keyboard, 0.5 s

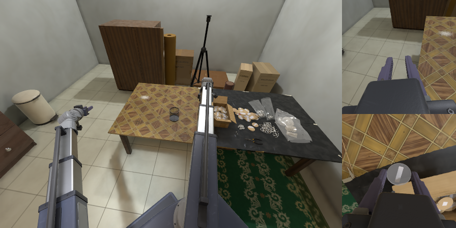R 243 705 811, -1 100 0, 51 1 86, 49. L -534 578 672, -15 45 88, 99 0 17, 24. Camera 839, 0 68 73, 100 -1 0

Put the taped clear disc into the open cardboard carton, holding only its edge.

R> d116 r1 w21 q2 x3
